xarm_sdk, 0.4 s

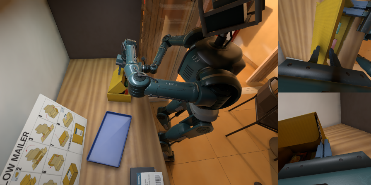R 503 -169 109, 99 11 -10, 11 -99 2, 2. L 499 -36 175, 23 2 -97, -97 -9 -23, 31. Base. Camera 324 624 743, 5 -67 -74, -99 -15 6
right.set_servo_cartesian([503.1, -168.8, 108.8, 170.1, -84.1, 16.4])
right.set_gripper_position(16)
left.set_servo_cartesian([499.3, -36.2, 175.1, -166.6, 0.0, -84.5])
left.set_gripper_position(239)
base.move(0.0, 0.0, 0.0)

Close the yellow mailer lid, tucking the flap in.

right.set_servo_cartesian([503.1, -167.8, 109.9, 169.4, -84.1, 17.3])
right.set_gripper_position(0)
left.set_servo_cartesian([501.6, -34.6, 169.6, -166.5, 0.1, -84.3])
left.set_gripper_position(231)
base.move(0.1, 0.0, 0.0)
